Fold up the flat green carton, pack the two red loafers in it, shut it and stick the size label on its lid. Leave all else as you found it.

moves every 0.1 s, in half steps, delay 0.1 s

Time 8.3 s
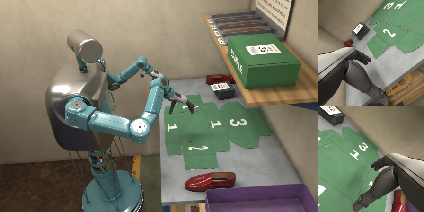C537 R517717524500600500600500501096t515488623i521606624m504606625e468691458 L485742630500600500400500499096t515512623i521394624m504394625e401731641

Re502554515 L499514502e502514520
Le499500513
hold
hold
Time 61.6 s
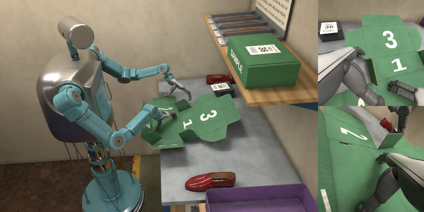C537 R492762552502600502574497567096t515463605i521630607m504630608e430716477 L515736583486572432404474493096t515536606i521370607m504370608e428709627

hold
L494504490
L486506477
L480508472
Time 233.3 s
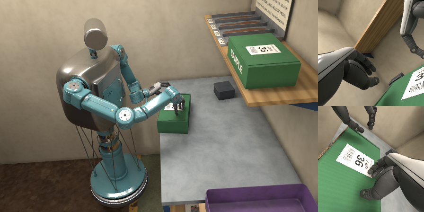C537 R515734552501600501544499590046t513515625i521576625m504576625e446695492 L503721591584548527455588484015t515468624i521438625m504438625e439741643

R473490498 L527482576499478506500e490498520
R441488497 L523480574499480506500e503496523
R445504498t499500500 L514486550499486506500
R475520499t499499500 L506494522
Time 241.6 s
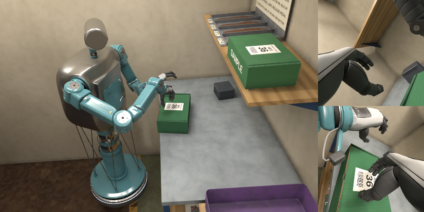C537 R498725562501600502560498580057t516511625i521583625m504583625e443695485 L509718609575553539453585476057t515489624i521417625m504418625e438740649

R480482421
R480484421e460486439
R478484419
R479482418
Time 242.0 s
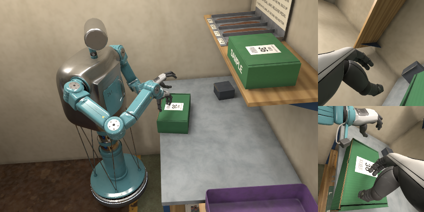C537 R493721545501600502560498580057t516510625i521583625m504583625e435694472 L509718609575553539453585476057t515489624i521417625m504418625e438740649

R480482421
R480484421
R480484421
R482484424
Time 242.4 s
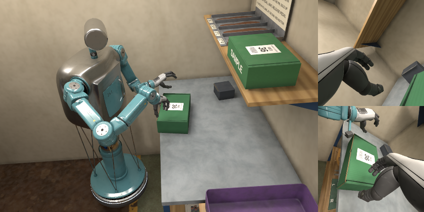C537 R488717526501600502560498580057t516510625i521583625m504583625e422691460 L509718609575553539453585476057t515489624i521417625m504418625e438740649

R489490452
hold
hold
hold
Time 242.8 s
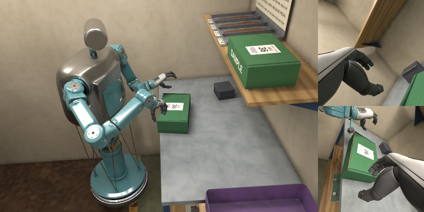C537 R486715518501600502560498580057t516510625i521583625m504583625e419690457 L509718609575553539453585476057t515489624i521417625m504418625e438740648

R498500499
hold
hold
hold
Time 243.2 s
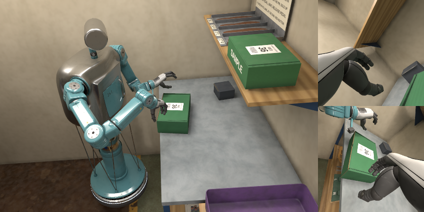C537 R486715518501600502560498580057t516510625i521583625m504583625e418690457 L509718609575553539453585476057t515489624i521417625m504418625e438740648

hold
hold
hold
hold
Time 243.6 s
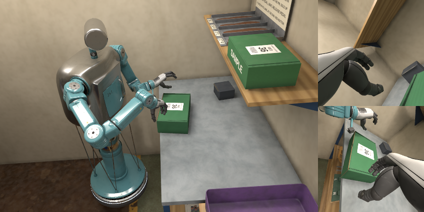C537 R486715518501600502560498580057t516510625i521583625m504583625e418690457 L509718609575553539453585476057t515489624i521417625m504418625e438740648

hold
hold
hold
hold
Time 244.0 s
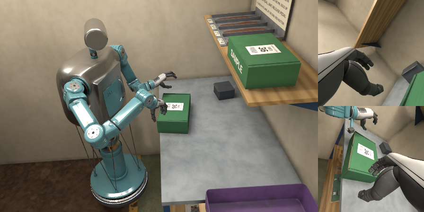C537 R486715518501600502560498580057t516510625i521583625m504583625e418690457 L509718609575553539453585476057t515489624i521417625m504418625e438740648

done
